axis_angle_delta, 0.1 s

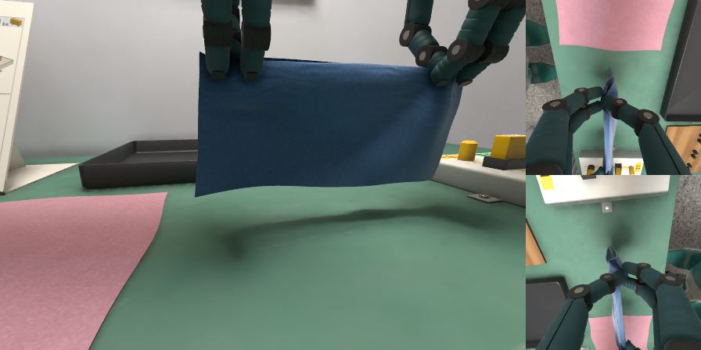R 377 -237 138, 0 1 -100, -100 4 0, 0, tips 0 9 140, 12 20 145, -12 19 145. L 382 -50 138, 0 0 -100, 100 -3 0, 0, tips 0 -8 141, 12 -22 145, -12 -21 146. Base. Head -14 14. Camera 179 -23 101, 94 -24 -25, -25 -97 0

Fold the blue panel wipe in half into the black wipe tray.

right position: 1.0 0.5 1.5; rotation: -0.59 0.76 0.27 0.1; thumb: 0.0 2.1 -1.7; index: 0.0 -2.3 -1.0; middle: 0.0 -2.4 -1.0
left position: 1.0 0.5 1.4; rotation: 0.77 0.60 -0.22 0.1; thumb: 0.0 -2.3 -1.9; index: 0.0 2.5 -1.0; middle: 0.0 2.6 -1.0
base: 0.0 0.0 0.0
